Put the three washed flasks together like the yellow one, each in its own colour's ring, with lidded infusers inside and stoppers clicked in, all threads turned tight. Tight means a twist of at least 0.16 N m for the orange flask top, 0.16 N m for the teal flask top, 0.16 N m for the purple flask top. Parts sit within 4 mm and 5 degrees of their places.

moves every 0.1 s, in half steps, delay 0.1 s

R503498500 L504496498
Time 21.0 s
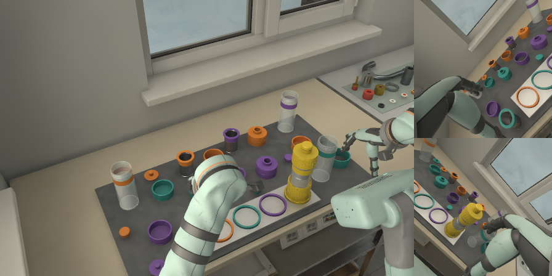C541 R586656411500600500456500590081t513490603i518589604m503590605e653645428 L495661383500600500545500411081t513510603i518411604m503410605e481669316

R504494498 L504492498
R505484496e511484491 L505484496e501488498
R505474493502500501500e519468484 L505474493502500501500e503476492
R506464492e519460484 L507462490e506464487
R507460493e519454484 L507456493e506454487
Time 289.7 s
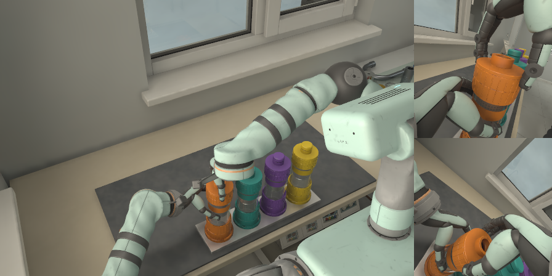C541 R502670405501600500481500598062t513502604i518577605m503576605e570606418 L502690405582556486483500401053t512493605i518429605m504428605e450680318

R504496501500472500500t500498500i500502500m500502500
R503496500500432500500t500496500i500503500m500504500
R503498500499408502500t500494500i500506500m500506500e550518572
R506498499499396502500
R506498499500392500500i500503500
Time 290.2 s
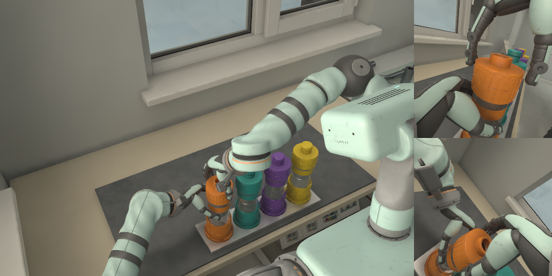C541 R502670405500600500433500575073t512497604i518583605m503582605e577607427 L502690405582556486483500401053t513493605i517428605m503428605e450680318

R503496500498392499500e553558574
R501496498497396500500
R503498500499404502500t500502500i499498500m501499500 Lt501483498m500506499
R502498501499434502500t500505500i500494500m501495500
Rt500505500
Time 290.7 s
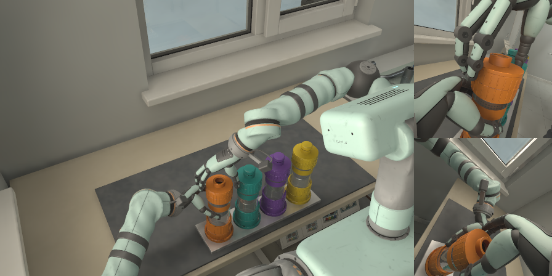C541 R503670405500600501401500489074t513496604i518583605m503583605e589620444 L502690406582556486483500401052t513493605i517428605m503428605e450680318

R502498497t500505500i500495500m500495500
R502498497500498500500t500505500i500495500m500495500
Rt500505500i500495500m500495500
R503498500500502500500t500499500i500499500m500495500
R504498501500530500500t500502500i500499500m500499500
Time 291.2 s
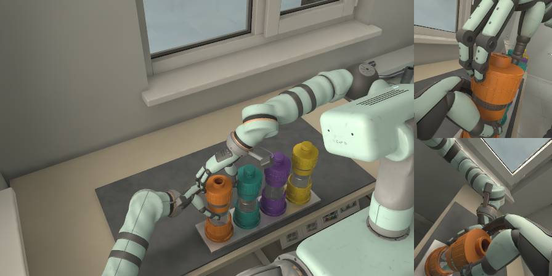C541 R502670405500600500401500483062t513501604i518576605m504576605e590623445 L502690405582556486483500401052t513493605i517428605m503428605e450680318

R504498498500566500500t500514500i499492500m500497499
R504496498500592500500t501525499i499485500m500494500e468452458
R502496497500604500500t502531497i499481499m500491499
R501496498502608501500t503529497m500490499
R503496500502610501500t503529496i499480498m500489498
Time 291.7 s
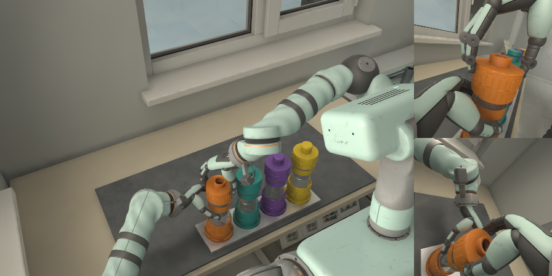C541 R502670405501600499416501554059t512504605i518575605m503575605e584613437 L502690405582556486483500401052t513493605i517428605m503428605e450680318

R503496500502606501500
R503496500503598500500t502526497i499482499m500490499e440492426 Lt501484498i500510500m501506499
R504496498503568500500t501512500i500492500m500496500
R504496498502528501500t499500500i500501500m500501500
Rt500499500i500501500m500501500
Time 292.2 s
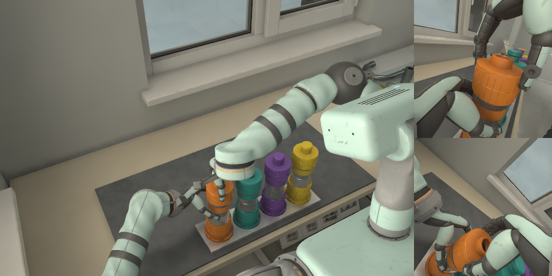C541 R502671405500600500480500598060t512503605i518575605m503576605e570606419 L502690405582556486483500401053t512493604i518429605m504428605e450680318

Rt500499500i500502500m500502500
R504496501501472498500t500498500i500502500m500502500
R504496498501432498500t500497500i500503500m500504500
R504496498500406500500t500494500i499506500m500506500
R504496501499396502500
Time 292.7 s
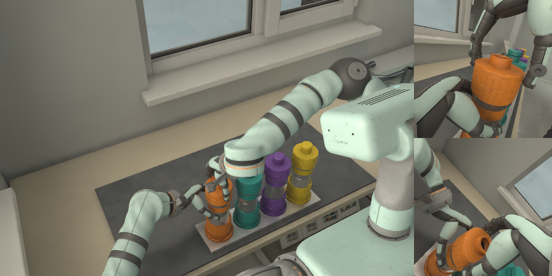C541 R502670405501600500449500586068t512499604i518579605m503580605e573606423 L502690405582556486483500401053t512493604i518428605m504428605e450680318

R504498501499392502500t501497500e557548582
R504498498498392499500
R501496498498396499500
R501496498499404502500t500501500i500498500m500499500
R501498498499434502500t500505500i500495500m500495500
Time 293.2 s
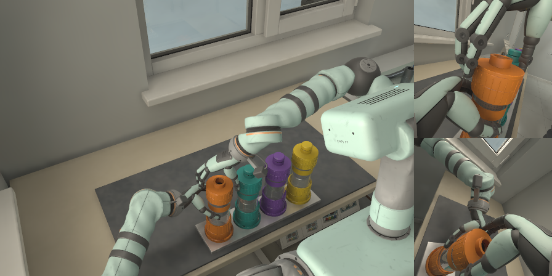C541 R503670405501600501400501504076t513495604i517584605m503584605e588617442 L502690406582556486483500401053t512493604i518428605m504428605e450680318

Ri500495500
R503498500497494500500t500505500i500495500m500495500
Rt500504500i500495500m500495500
Rt500505500i500495500m500495500 Lt503483499
R503498500500502500500t499500500i500495500m500495500
